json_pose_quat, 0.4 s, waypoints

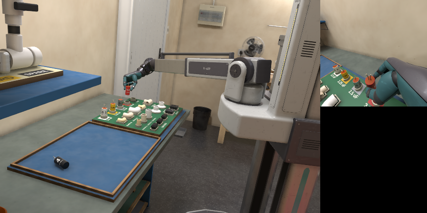R 618 -429 930, 0 69 -72, 100 0 0, 6, tips 15 26 122, 16 63 122, 7 33 70, -8 29 64, -17 31 56. Base. Camera 383 1162 1337, 2 -95 -30, -99 -5 11
{"arm": {"position": [0.618, -0.429, 0.930], "rotation": [0.265, -0.655, -0.657, -0.264], "gripper": 0.006, "thumb": [0.015, 0.026, 0.122], "index": [0.016, 0.063, 0.122], "middle": [0.007, 0.033, 0.070], "ring": [-0.008, 0.029, 0.064], "little": [-0.017, 0.031, 0.056]}, "base": [0.000, 0.000, 0.000]}

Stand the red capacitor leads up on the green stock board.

{"arm": {"position": [0.616, -0.437, 0.892], "rotation": [0.270, -0.655, -0.654, -0.266], "gripper": 0.000, "thumb": [0.016, 0.040, 0.119], "index": [0.017, 0.053, 0.120], "middle": [0.007, 0.032, 0.071], "ring": [-0.008, 0.029, 0.063], "little": [-0.017, 0.031, 0.057]}}
